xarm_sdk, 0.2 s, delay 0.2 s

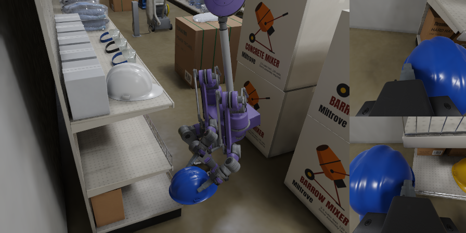R 349 332 328, 69 17 -70, 7 -98 -17, 0. L 365 530 327, 76 -8 -64, 4 -98 18, 0. Camera 920 1479 1559, -32 -77 -56, -93 37 2
right.set_servo_cartesian([349.3, 331.9, 328.0, -166.6, -43.8, -5.1])
right.set_gripper_position(0)
left.set_servo_cartesian([364.8, 529.7, 327.2, 164.3, -48.3, 14.5])
left.set_gripper_position(0)

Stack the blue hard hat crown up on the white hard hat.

right.set_servo_cartesian([302.0, 332.6, 409.2, -164.9, -44.2, -1.8])
left.set_servo_cartesian([306.4, 515.6, 408.7, 162.8, -47.9, 17.8])
left.set_gripper_position(4)
